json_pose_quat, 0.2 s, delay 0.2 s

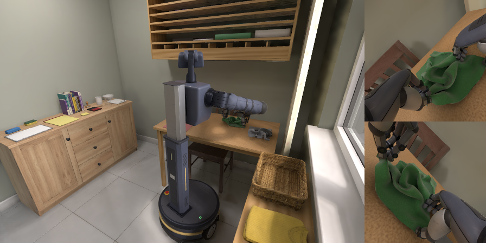R 663 -115 59, 7 4 -100, 85 52 8, 46, tips 15 16 125, 21 77 125, 4 76 125, -13 77 122, -28 79 109. L 618 49 111, 3 0 -100, -100 -4 -3, 0, tips 14 -37 125, 21 -52 126, 4 -51 126, -13 -47 122, -28 -49 109. Base. Camera -895 -838 788, 66 65 -39, 69 -72 -3
{"right": {"position": [0.663, -0.115, 0.059], "rotation": [0.020, 0.489, 0.872, 0.034], "gripper": 0.046, "thumb": [0.015, 0.016, 0.125], "index": [0.021, 0.077, 0.125], "middle": [0.004, 0.076, 0.125], "ring": [-0.013, 0.077, 0.122], "little": [-0.028, 0.079, 0.109]}, "left": {"position": [0.618, 0.049, 0.111], "rotation": [0.011, -0.720, 0.694, -0.010], "gripper": 0.000, "thumb": [0.014, -0.037, 0.125], "index": [0.021, -0.052, 0.126], "middle": [0.004, -0.051, 0.126], "ring": [-0.013, -0.047, 0.122], "little": [-0.028, -0.049, 0.109]}, "base": [0.000, 0.000, 0.000]}

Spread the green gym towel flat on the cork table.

{"right": {"position": [0.658, -0.118, 0.056], "rotation": [0.018, 0.491, 0.870, 0.028], "gripper": 0.030, "thumb": [0.015, 0.025, 0.125], "index": [0.021, 0.070, 0.126], "middle": [0.004, 0.068, 0.125], "ring": [-0.013, 0.069, 0.122], "little": [-0.028, 0.070, 0.109]}, "left": {"thumb": [0.019, -0.073, 0.109], "index": [0.019, -0.030, 0.116], "middle": [0.005, -0.041, 0.121]}}
